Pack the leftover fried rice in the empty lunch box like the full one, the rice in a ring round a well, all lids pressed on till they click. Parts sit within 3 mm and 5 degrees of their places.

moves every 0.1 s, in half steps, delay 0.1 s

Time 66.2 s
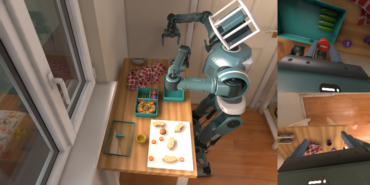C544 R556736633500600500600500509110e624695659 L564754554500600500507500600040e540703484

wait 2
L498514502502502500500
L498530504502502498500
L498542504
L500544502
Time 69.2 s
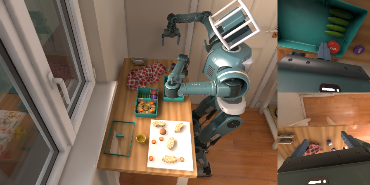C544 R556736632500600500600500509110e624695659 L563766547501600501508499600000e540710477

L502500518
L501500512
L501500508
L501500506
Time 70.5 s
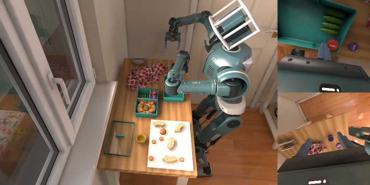C544 R560741619500600501595501468078e621694659 L563758549501600501507499600000e539705477

R524530411500580500500 L475466410500470500500
R522530411500580500500 L469478389500462500500
R522530415498580500500 L470484381500460500500
R522530417498578502500 L470482381500460500500
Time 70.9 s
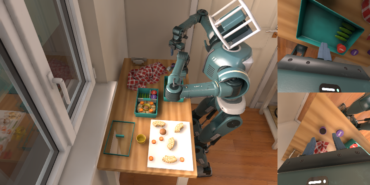C544 R564747602500600501566501425056e613690658 L559752531500600501486499599000e539702460

R521532425500570502500e430480474 L470482383500460498500
R517536438500558500500e434484474 L468484381500460498500
R510536463498536500500e460496483 L467484379498460500500
R504534485498516500500 L470482381498460500500
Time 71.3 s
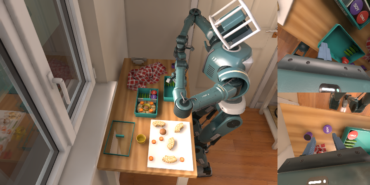C544 R569755585500600501517501401056e597687652 L551747501500600502453498588000e553700424

R502520498 L470482383498460500500
L468484381500460500500
L468484381500458500500
L468482381498458500500
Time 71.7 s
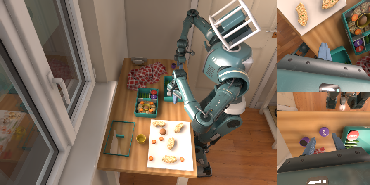C544 R569759584500600500513500401056e596688652 L544743475500600502428498570000e573699403

L468482383498460500500
L468484383500460500500
L470484385500462500500
L471484395498464500500
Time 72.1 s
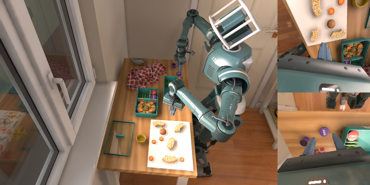C544 R569759584500600500513500401056e596688652 L539740452499600502412498548000e587699396

L478488420498472500500
L486494449500482500500
L493498477500492500500
hold
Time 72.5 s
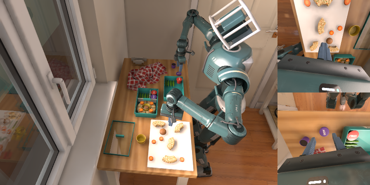C544 R569759584500600500513500401056e596688652 L534737433499600502404499527000e595698393

hold
hold
hold
hold
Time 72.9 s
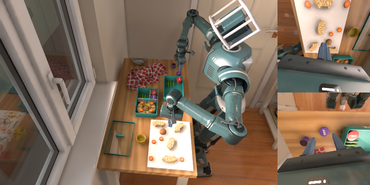C544 R569759584500600500513500401056e596688652 L534737432499600501404499527000e595698393

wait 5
R502516498500500500496
R504532498
R502542498500500502497
R500546500
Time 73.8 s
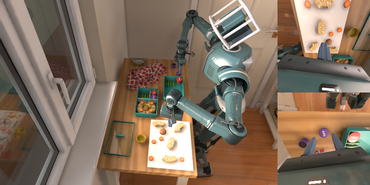C544 R570763584500600500513500401049e594690651 L534737432499600501404499527000e595698393

R500538500
R502526500
R502514500
hold
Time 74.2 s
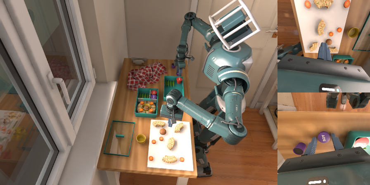C544 R570771584499600500513500401049e593693651 L534737432499600501404499527000e595698393

hold
R500500500500500500496
hold
R500500500500500500496
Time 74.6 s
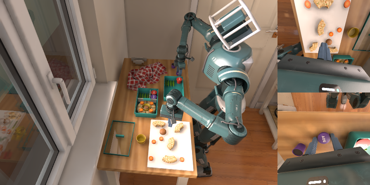C544 R570771584499600500513500401045e593693651 L534737432499600501404499527000e595698393

hold
R500500500500500500496
hold
R500496500500500500496
R500478500500500498505
R498456500
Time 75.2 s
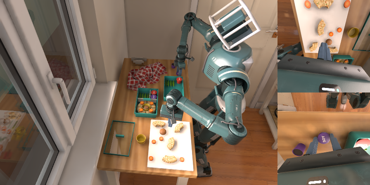C544 R570770584499600500513500401040e593693651 L534737432499600501404499527000e595698393

R498434502500500500500
R497422510e529468509
R486438536e549480518
R476462565e565502524
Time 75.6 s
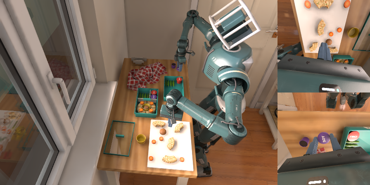C544 R569757585499600500513500401040e597688652 L534737432499600501404499527000e595698393

R470484586
R471500590
R479512563
R489520529
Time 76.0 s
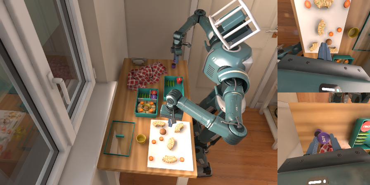C544 R563753603500600499513499401040e614692658 L534737433499600501404499527000e595698393

R495516511
hold
L500500502
hold
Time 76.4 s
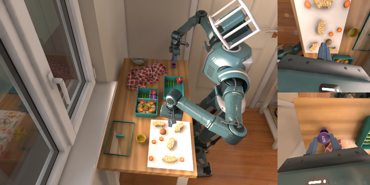C544 R562755605500600500513500401040e614693658 L534737433499600501404499527000e595698393

hold
hold
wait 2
R500514500492500499500
R500526502486500498500
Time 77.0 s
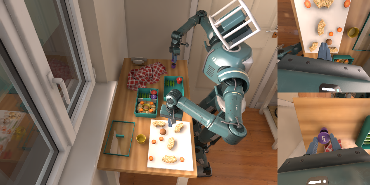C544 R562755605499600499513499401040e614693658 L534737433499600501404499527000e595698393

R500528504484500498500
R500524502484500498500
R500522500488500497500
R500518500490500499500
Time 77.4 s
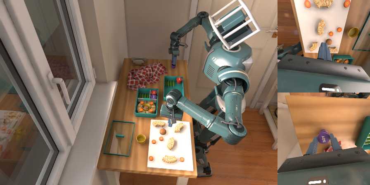C544 R562762606502599486513486402040e619696659 L534737433499600501404499527000e595698393

R502512496
R501504492500500500500
R501502494512500503500
R500504498523500503500
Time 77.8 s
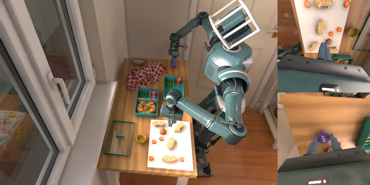C544 R562763605501599485513485402040e619696659 L534737433499600501404499527000e595698393

R500506500523500503500
R500506500516500502500
hold
hold
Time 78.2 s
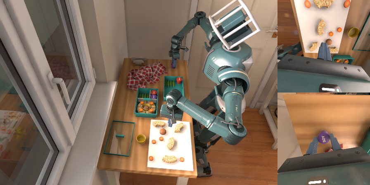C544 R562764605499600499513499401040e613695658 L534737433499600501404499527000e595698393

hold
hold
R498500500500500500510
R498500500500500500507
hold
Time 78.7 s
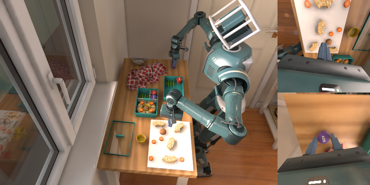C544 R562764605499600499513499401049e612695658 L534737433499600501404499527000e595698393

hold
hold
R502492500
R502484500
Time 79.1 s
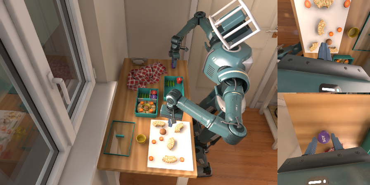C544 R562764605500600499513499401047e612695658 L534737433499600501404499527000e595698393

R500484500
R498490500500502500500
R498494500
R500498500
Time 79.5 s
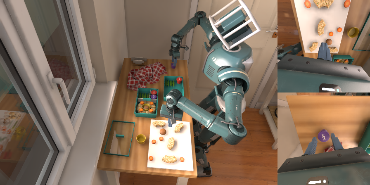C544 R562761605499600499512499401047e613694658 L534737433499600501404499527000e595698393

hold
R500500500500500500496
hold
R500500500500500500496
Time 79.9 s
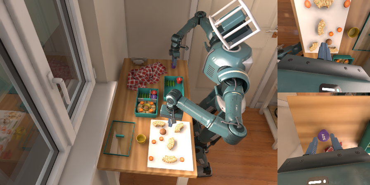C544 R562761605499600499512499401043e613694658 L534737433499600501404499527000e595698393

hold
R500500500500500500496
hold
R500500500500500500496
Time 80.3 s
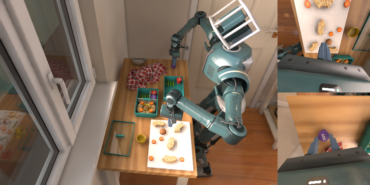C544 R562761605499600499512499401035e613694658 L534737433499600501404499527000e595698393

hold
R500500500500500500496
hold
R500500500500500500496
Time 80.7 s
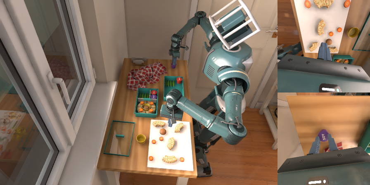C544 R562761605499600499512499401027e613694658 L534737433499600501404499527000e595698393

hold
R500500500500500500496
hold
R500502500500500500497
